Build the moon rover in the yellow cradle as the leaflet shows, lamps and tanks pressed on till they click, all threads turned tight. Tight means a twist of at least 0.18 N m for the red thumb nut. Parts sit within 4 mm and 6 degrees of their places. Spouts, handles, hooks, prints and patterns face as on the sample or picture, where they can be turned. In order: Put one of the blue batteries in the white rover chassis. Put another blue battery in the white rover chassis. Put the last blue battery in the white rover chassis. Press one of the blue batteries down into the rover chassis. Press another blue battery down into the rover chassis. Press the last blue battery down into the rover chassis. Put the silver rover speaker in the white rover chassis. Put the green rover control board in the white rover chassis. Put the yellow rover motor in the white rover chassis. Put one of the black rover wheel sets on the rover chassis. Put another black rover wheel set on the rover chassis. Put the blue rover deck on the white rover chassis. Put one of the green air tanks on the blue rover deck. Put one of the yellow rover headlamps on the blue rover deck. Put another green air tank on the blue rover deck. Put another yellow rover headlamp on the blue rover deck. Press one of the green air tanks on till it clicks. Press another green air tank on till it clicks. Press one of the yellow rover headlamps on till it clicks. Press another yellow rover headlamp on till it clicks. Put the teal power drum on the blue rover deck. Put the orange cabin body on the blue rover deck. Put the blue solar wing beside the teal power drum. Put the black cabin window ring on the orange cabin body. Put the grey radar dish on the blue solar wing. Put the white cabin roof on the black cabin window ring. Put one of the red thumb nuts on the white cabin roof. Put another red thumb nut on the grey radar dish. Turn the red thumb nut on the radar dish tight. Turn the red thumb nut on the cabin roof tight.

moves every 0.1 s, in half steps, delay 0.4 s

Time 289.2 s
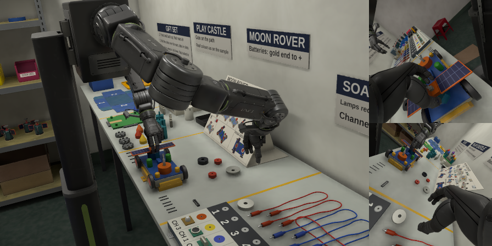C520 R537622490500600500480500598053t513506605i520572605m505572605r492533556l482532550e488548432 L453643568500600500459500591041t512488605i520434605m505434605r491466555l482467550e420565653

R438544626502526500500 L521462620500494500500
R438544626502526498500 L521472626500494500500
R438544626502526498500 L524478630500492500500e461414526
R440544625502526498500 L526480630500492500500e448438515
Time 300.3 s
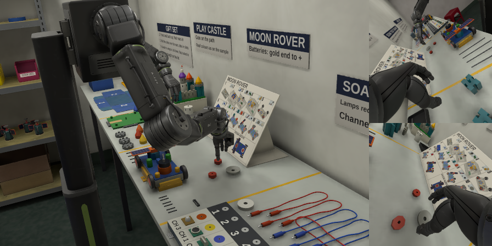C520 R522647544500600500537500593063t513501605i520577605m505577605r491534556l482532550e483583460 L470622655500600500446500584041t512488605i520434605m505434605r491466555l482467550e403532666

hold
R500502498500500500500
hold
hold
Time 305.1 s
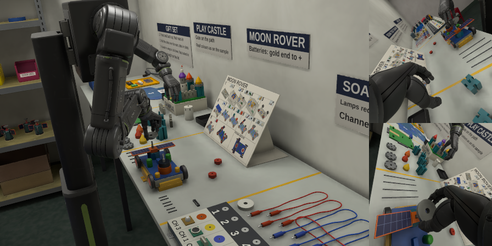C520 R452630569500600500538500593046t513510605i521569605m505569605r492535548l482534543e434594473 L470622655500600500446500584041t512488605i520434605m505434605r491466555l482467550e403532666

hold
R499512496
R501526496
R501540496
R501546496
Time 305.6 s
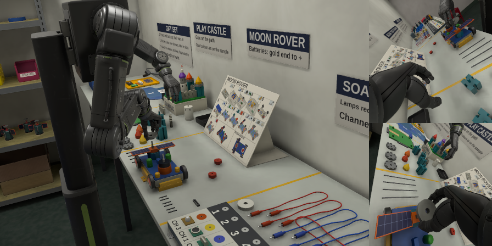C520 R452631568500600500539500592046t513510605i521569605m505569605r492535548l482534543e434593473 L470622655500600500446500584041t512488605i520434605m505434605r491466555l482467550e403532666

R499542496
R500534498
R500522498
R500514498
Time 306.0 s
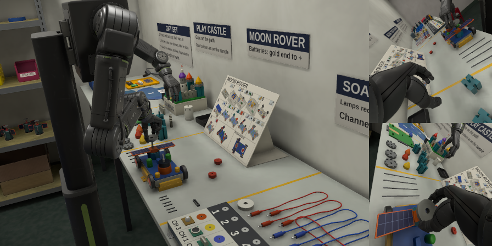C520 R453635568500600500539500592046t513510605i521569605m505569605r492535548l482534543e435593472 L470622655500600500446500584041t512488605i520434605m505434605r491466555l482467550e403532666

hold
Rt501512499i498494500m500494499r500501500l500501500
Rt500504500i499498500m500498500l500501500
Rt500499500i500501500m500501500r500499500l500499500
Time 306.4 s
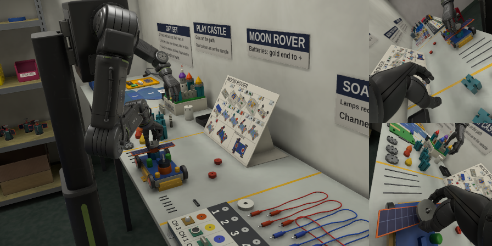C520 R453641568500600500539500592046t513510605i521569605m505569605r492535548l482534543e435594472 L470622655500600500446500584041t512488605i520434605m505434605r491466555l482467550e403532666

Rt500499500i501501500m500501500r500499500l500499500
Rt500499500i501502500m500502500
Rt500498500i500503500m500502500
Rt500496500i500504500m500504500
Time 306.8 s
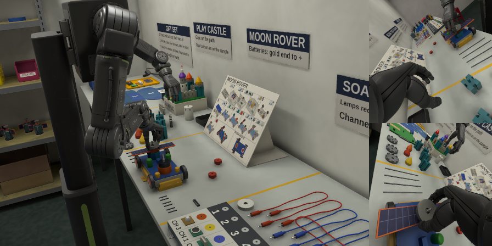C520 R453641568500600500539500592048t513509605i520570605m505569605r492535548l482535543e435594472 L470622655500600500446500584041t512488605i520434605m505434605r491466555l482467550e403532666

Rr500500501l501500501
Ri500501500r500500503l501499503
Rr500499503
Rr500500505l500499505
Ri499500500
hold
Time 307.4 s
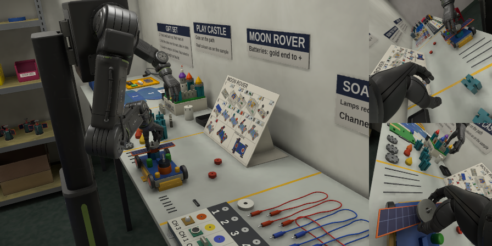C520 R453641568500600500539500592057t513504605i521575605m505574605r492534548l482534544e435594472 L470622655500600500446500584041t512488605i520434605m505434605r491466555l482467550e403532666

Rr500500502
Rl500500501
hold
hold
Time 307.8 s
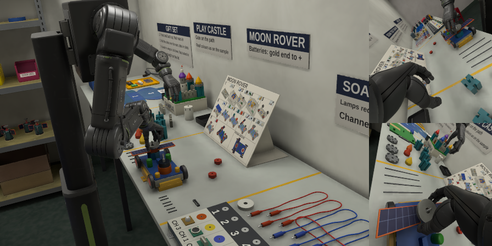C520 R453641568500600500539500592058t513504605i520575605m505574605r492534554l482533549e435594472 L470622655500600500446500584041t512488605i520434605m505434605r491466555l482467550e403532666

R503476494
R512454484500498500500t500498500i500502500m500502500
R537440461500496500500
R562442435500492500500
R585458414500492500500
R596476402500490500500
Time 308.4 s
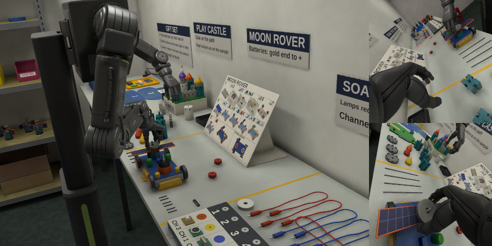C520 R453639568500600500539500592058t513504605i520575605m505574605r492534555l482533550e435593471 L470622655500600500446500584041t512488605i520434605m505434605r491466555l482467550e403532666

R601490399500490500500
R601498397500490500500
R603502397500490500500
R603504397500490500500
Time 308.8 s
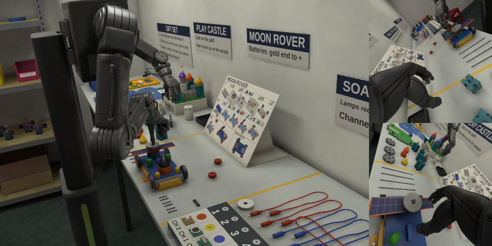C520 R463631557500600500535500594061t513502605i520576605m505576605r492534555l482533550e446590459 L470622655500600500446500584041t512488605i520434605m505434605r491466555l482467550e403532666

R603504397500490500500
R601504397500490500500
R603502397500490500500
R603502397500490500500
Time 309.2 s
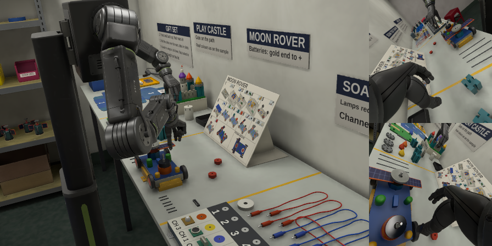C520 R480631540500600500529500596062t513502605i520576605m505576605r492534555l482533550e462579443 L470622655500600500446500584041t512488605i520434605m505434605r491466555l482467550e403533666

R603502397500490500500
R603504397500490500500
R603506395500492498500
R603510397500492498500
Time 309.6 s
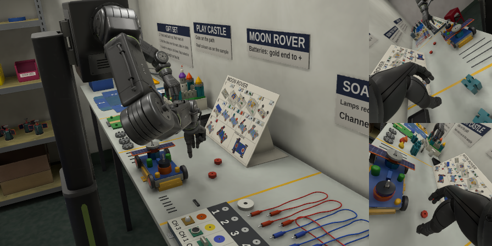C520 R497632523499600500523500597062t513502605i520577605m505576605r492534555l482533550e476561432 L470622655500600500446500584041t512488605i520434605m505434605r491466555l482467550e403532666

R600526402500492498500
R591548411500492500500
R571578430502494500500
R550600451
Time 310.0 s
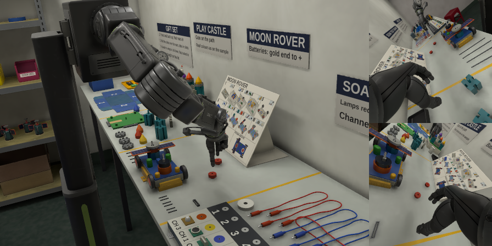C520 R514633506500600500517500599062t513502605i520577605m505576605r492534555l482533550e484547428 L470622655500600500446500584041t512488605i520434605m505434605r491466555l482467550e403532666

R524598472
R506582487
R499552496
R496528499498498498500
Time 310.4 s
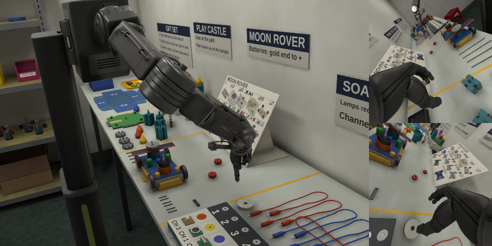C520 R529642492500600500513500599062t513502605i520577605m505576605r492534555l482533550e484554432 L470622654500600500446500584041t512488605i520434605m505434605r491466555l482467550e403532666

R496512501
hold
R498500500500500500500
hold
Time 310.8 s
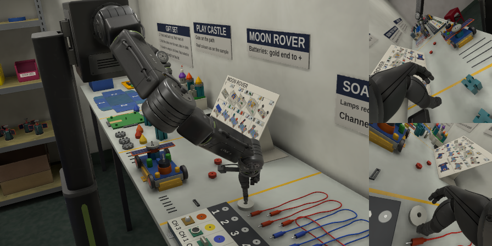C520 R531655489500600501513499599062t513502605i520577605m505576605r492534555l482533550e483563437 L470622654500600500446500584041t512488605i520434605m505434605r491466555l482467550e403532666

hold
hold
hold
hold
hold
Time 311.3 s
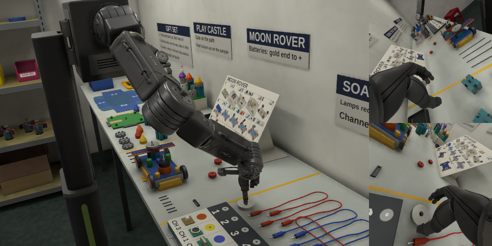C520 R531656489500600500512500599062t513502605i520577605m505576605r492534555l482533550e483563437 L470622654500600500446500584041t512488605i520434605m505434605r491466555l482467550e403532666

hold
R498516500
R498530502
R498540502
R498538500t500502500i500497500m500497500
R498530500t500508500i500491500m500491500
R498518500t500502500i500499500m500499500
R498508498t500506500i500497500m500498500
Rt500501500i500498500m500498500
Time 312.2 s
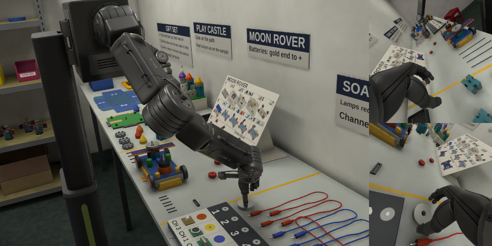C520 R531660490500600500512500599061t513502605i520576605m505576605r492534555l482533550e483568441 L470622654500600500446500584041t512488605i520434605m505434605r491466555l482467550e403532666

Rt500504500i500495500m500495500
Rt500504500i500495500m500495500
Rt499500500i500499500m500499500
Rt500507500i500498500m500498500
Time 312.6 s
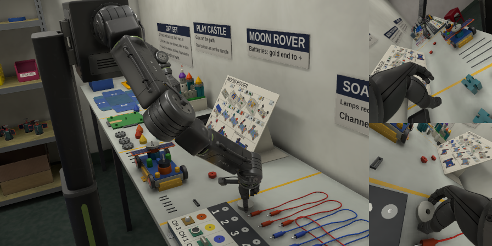C520 R531664490500600500512500599051t513508605i520572605m505572605r492534555l482533550e482570442 L470622654500600500446500584041t512488605i520434605m505434605r491466555l482467550e403532666

Rt500513499i500496500m500496499r500500498l501500498
Rt501516498i500494499m500494498
Ri499493499m500493498r500500497
Rt501515498i499491499m500491498l501500498
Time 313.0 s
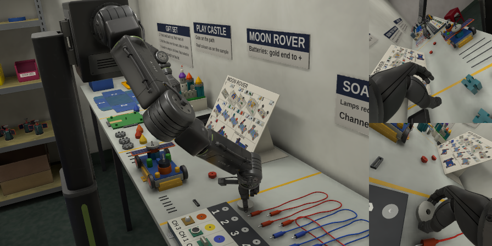C520 R531664490500600500512500599048t513508605i520568605m505568605r492534555l482533550e482570442 L470622654500600500446500584041t512488605i520434605m505434605r491466555l482467550e403532666

R498488500r500500498
R494466503m500491499r500500498l500500498
R482440513r500500498l500500498
R459418526
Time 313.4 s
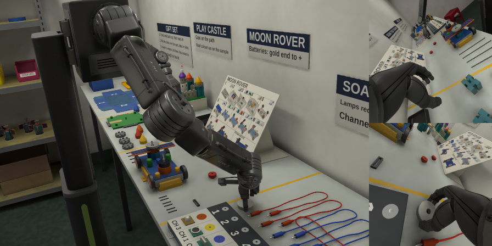C520 R531664489500600500512500599045t513511605i520568605m505568605r492534552l483533548e482570442 L470622654500600500446500584041t512488605i520434605m505434605r491466555l482467550e403532666

R433414543r500500498l500501498
R411422559
R397438571
R387450576r499501499l500501499
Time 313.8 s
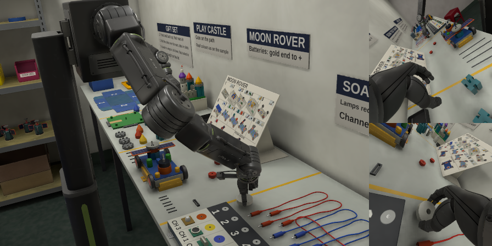C520 R529656491500600500512500599045t513510605i520568605m505568605r492534550l483533545e483563437 L470622654500600500446500584041t512488605i520434605m505434605r491466555l482467550e403532666

R386458578
R384460581
R386462580
R388462578r500501499l500501499
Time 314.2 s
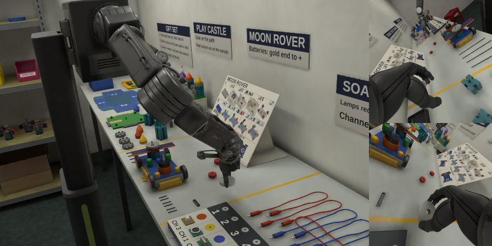C520 R513645502501600499512501599045t513510605i520568605m505568605r492534549l482534544e483553431 L470622654500600500446500584041t512488605i520434605m505434605r491466555l482467550e403532666

R390462578
R391462575
R391464575500502500500
R391466575
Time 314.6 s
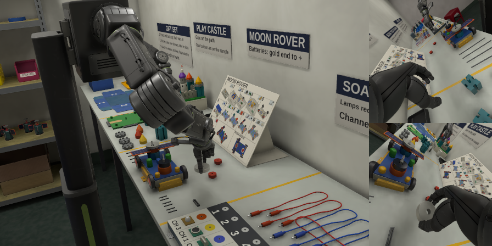C520 R494638516500600500511500599045t513510605i520568605m505568605r491535548l482535543e476558430 L470622654500600500446500584041t512488605i520434605m505434605r491466555l482467550e403532666

R404474568
R426484551502502500500
R450494533
R470500518
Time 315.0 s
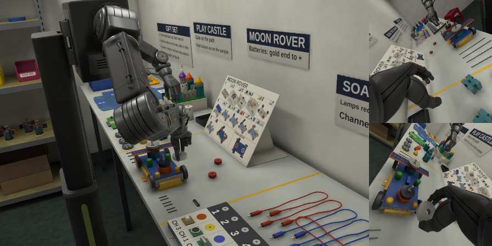C520 R476632529500600500512500599045t513510605i520568605m505568605r491535547l482535542e464570435 L470622655500600500446500584041t512488605i520434605m505434605r491466555l482467550e403532666

R485502508
R492502501
hold
hold
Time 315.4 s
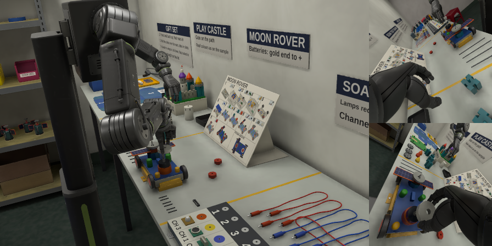C520 R466631537500600500513500599045t513510605i520568605m505568605r491535547l482535542e456577440 L470622655500600500446500584041t512488605i520434605m505434605r491466555l482467550e403532666

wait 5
R500514498
R500528498
R500540498
R500546498
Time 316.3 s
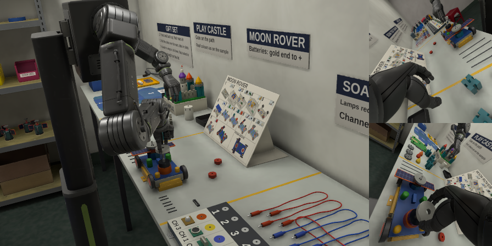C520 R465631537500600500513500599045t513510605i520568605m505568605r491535547l482535542e455577440 L470622655500600500446500584041t512488605i520434605m505434605r491466555l482467550e403532666

R500542498
R500534498
R498522498
R498514498
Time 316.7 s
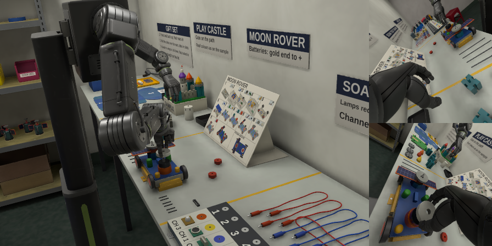C520 R466637537500600500513500599045t513510605i520568605m505568605r491535547l482535542e455578441 L470622655500600500446500584041t512488605i520434605m505434605r491466555l482467550e403532666

hold
Rt501512499i499494500m500494499r500501500
Rt500504500i500498500m500498500
Rt500499500i500501500m500501500r500499500
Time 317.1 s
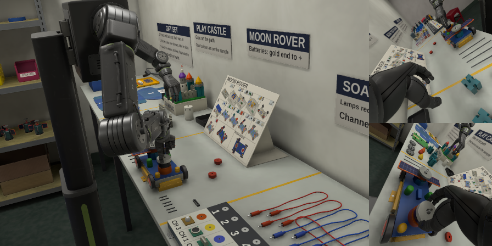C520 R466641537500600500513500599045t513510605i520567605m505568605r491535547l482535542e454579442 L470622655500600500446500584041t512488605i520434605m505434605r491466555l482467550e403532666

Rt500499500i500501500m500501500r500499500
Rt500499500i500502500m500502500
Rt500498500i500502500m500502500
Rt500496500i500504500m500504500
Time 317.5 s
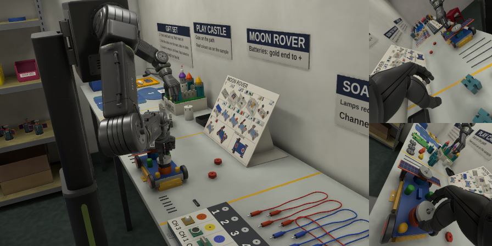C520 R466642537500600500513500599048t513508605i520569605m505569605r492535547l482535542e454579442 L470622655500600500446500584041t512488605i520434605m505434605r491466555l482467550e403532666

Rt500497500r500500501l500500501
Rl501498502
Rt499500500r500499505l501498504
Rr500499504l500498505
Rl500499504
Rr500500502l500500503
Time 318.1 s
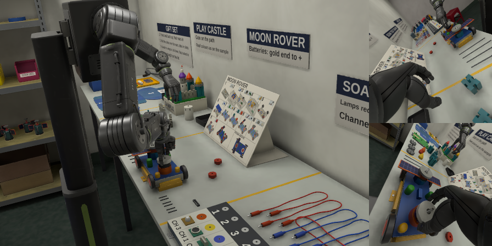C520 R465642537500600500513500599055t513505605i520573605m505573605r492535548l482535543e454579442 L470622655500600500446500584041t512488605i520434605m505434605r491466555l482467550e403532666

hold
Rr500500502
Rr500500502l500500501
hold
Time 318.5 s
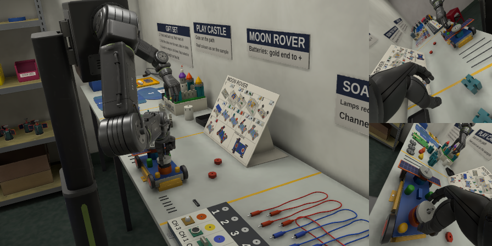C520 R466642537500600500513500599055t513505605i520573605m505573605r492534553l482533549e454579442 L470622655500600500446500584041t512488605i520434605m505434605r491466555l482467550e403532666

R504492497
R510476499500498500500r500500501
R532478500500494500500t500504500i500495500m500495500
R565496501500488500500
R593520501500484500500i500495500m500495500
R611534503500482500500t500504500i500497500m500497500
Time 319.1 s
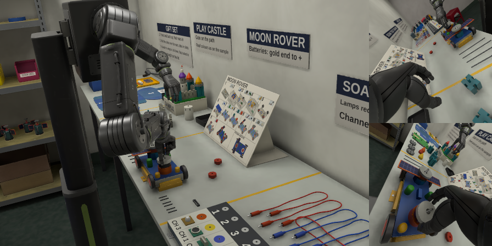C520 R466640537500600500513500599055t513505605i520573605m505573605r492534555l482533550e455579442 L470622655500600500446500584041t512488605i520434605m505434605r491466555l482467550e403532666

R617540502500482500500m500498500
R620540504500482500500i500498500m500498500
R618540504500482500500t500508499i499495499m500495499r500500498l501500499
R614538505500482500500t500501500i500499500m500499500r499500500l501500500
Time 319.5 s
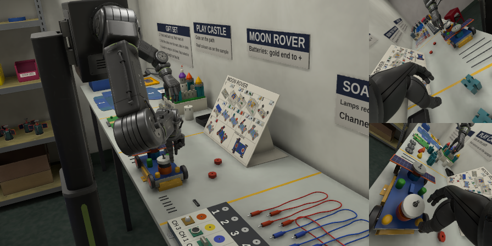C520 R479642538500600500505500600046t513509605i520568605m505568605r492534555l482533550e468578444 L470622655500600500446500584041t512488605i520434605m505434605r491466555l482467550e403532666

R597536503502486500500i500501500m500501500r500500501
R571534502502490498500r500500501l500500501
R540528501500494498500
R518520500
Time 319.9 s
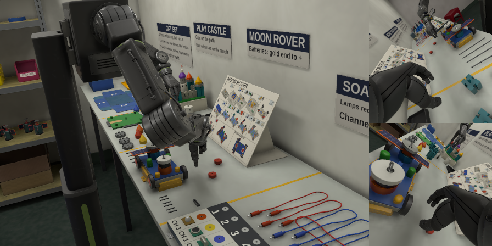C520 R499649538500600500494500600036t513515604i520564605m505564605r492534554l482533549e483576450 L470622655500600500446500584041t512488605i520434605m505434605r491466555l482467550e403532666

R506510497500498500500
hold
hold
hold
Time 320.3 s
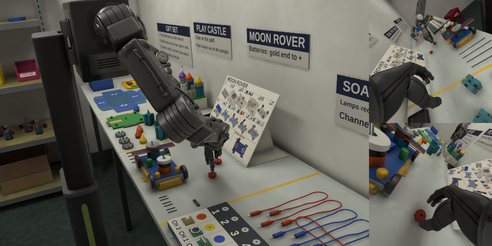C520 R508654539500600500489500599041t513512605i520566605m505566605r492534556l482533550e488576455 L470622655500600500446500584041t512488605i520434605m505434605r491466555l482467550e403532666

hold
R498514500
R496530501500502500500
R496540501
R498538498t500504500i500497500m500497500
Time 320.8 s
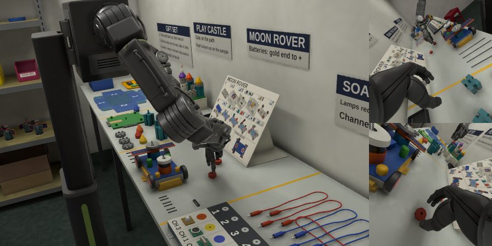C520 R509655539500600500488500599041t513512605i520566605m505566605r492534556l482533550e489577455 L470622655500600500446500584041t512488605i520434605m505434605r491466555l482467550e403532666

R498528498t500509500i500492500m500492500
R500518498t500503500i500499500m500499500
Rt501511498i500496499m500496499r500500499l500500499
Rt500504500i500496500m500496500r500499500l501500500
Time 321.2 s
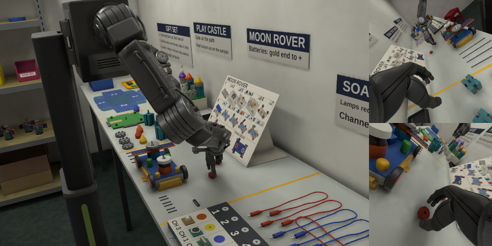C520 R508660539500600500489500599040t513513605i520566605m505566605r492534556l482533550e488579458 L470622655500600500446500584041t512488605i520434605m505434605r491466555l482467550e403532666

Rt500504500i500496500r500500501l501500500
Rt500502500i499500500m500499500r500500501
Rt501513496i499497499m500497498r500501498l500500499
Rt502521493i499493498m500493497r500500497l500500498
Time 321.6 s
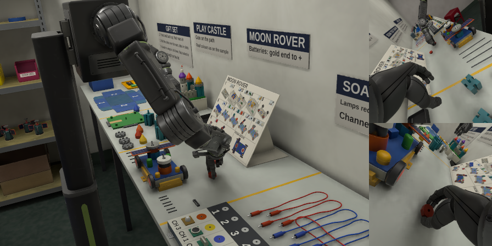C520 R508663539500600500489500599027t513521604i520561605m505561605r492534555l482533550e488580459 L470622655500600500446500584041t512488605i520434605m505434605r491466555l482467550e403532666

Rt501515496i500493499m500494498
R498500498t501514496i499491498m500491497r500500498l500500498
Rr500500498l500500498
Rm500492498r500500498
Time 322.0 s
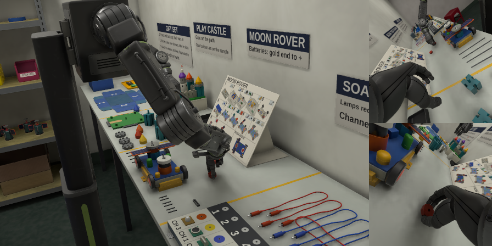C520 R508663539500600500489500599024t513523604i520561605m505560605r492534554l482533549e488580459 L470622655500600500446500584041t512488605i520434605m505434605r491466555l482467550e403532666

R498488498r500500498l501500498
R500466498
R497436496r500500498l500501498
R495406497500498500500
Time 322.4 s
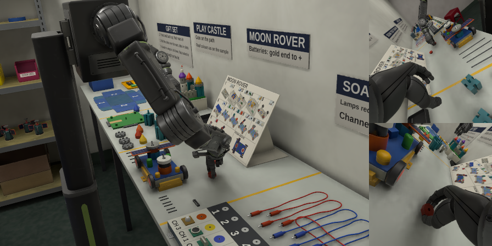C520 R508663539500600500489500599024t513523604i520560605m505559605r492534552l482533547e487580459 L470622655500600500446500584041t512488605i520434605m505434605r491466555l482467550e403532666

R483386496500492500500t502516495i499491498r500501498l500500498
R465378497500484500500t502518494i499490498m500491497l500501498
R443390496500474500500t502520493i499489497m499489496
R423412494500464500500t502521493i499488497r499501499
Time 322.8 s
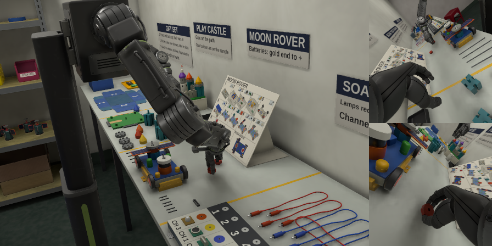C520 R508654539500600500489500599024t513523604i520560605m505559605r492533550l482534545e488577455 L470622655500600500446500584041t512488605i520434605m505434605r491466555l482467550e403532666

R408440492500458502500
R400462492500454502500
R398478492500454502500
R396484492500452502500m501491497r500501499
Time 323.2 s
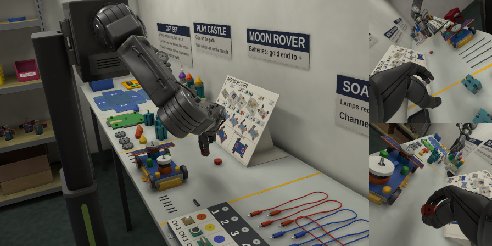C520 R500636539501600500477500597023t513523604i520560605m505559605r492535548l482535543e490570448 L470622655500600500446500584041t512488605i520434605m505434605r491466555l482467550e403532666

R396488492500452502500
R398490492500452500500
R410496492500460500500
R431502495500470500500
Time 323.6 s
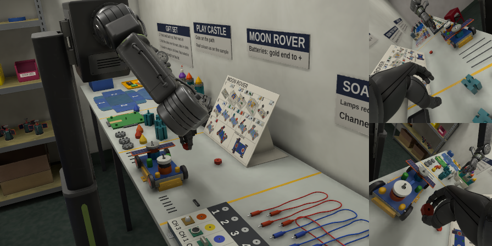C520 R484631538500600500453500588023t513523604i521560605m504558605r491535547l482535543e490569447 L470622655500600500446500584041t512488605i520434605m505434605r491466555l482467550e403532666

R455506496500480502500t503519493i498489497m500492497
R475506495500488502500t502514496i498492498m500494498
R488504498
R494502497500496500500
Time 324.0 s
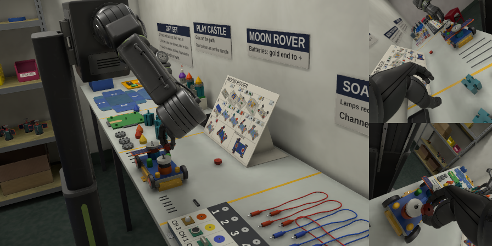C520 R469630537501600500433500574023t513523604i521560605m505558605r491536547l482535543e489572449 L470622655500600500446500584041t512488605i520434605m505434605r491466555l482467550e403532666

R496500499
hold
hold
hold
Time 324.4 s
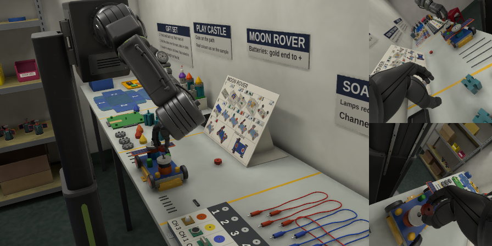C520 R466631537500600500429500571023t513523604i520560605m505558605r491536547l482535543e489573450 L470622655500600500446500584041t512488605i520434605m505434605r491466555l482467550e403532666

R500508498
R502516500
R502518500
R500514500
R500510498
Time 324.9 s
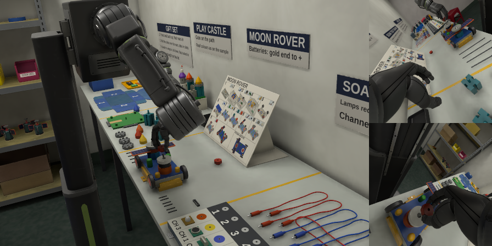C520 R466631537500600500429500570023t513523604i520560605m505558605r491536547l482535543e489573450 L470622655500600500446500584041t512488605i520434605m505434605r491466555l482467550e403532666

R500510498
Rt502517495i499491498m500493498
Rt502515495i499492498m500494498
R498500498
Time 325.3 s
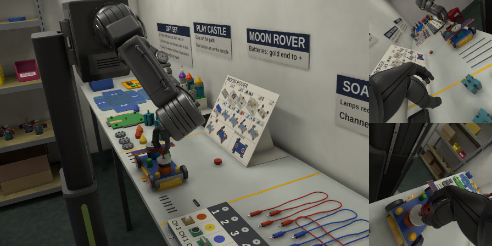C520 R466634537500600500429500570023t513523604i520560605m505558605r491536547l482535543e488573451 L470622655500600500446500584041t512488605i520434605m505434605r491466555l482467550e403532666

hold
Rt501515496
hold
R500502498
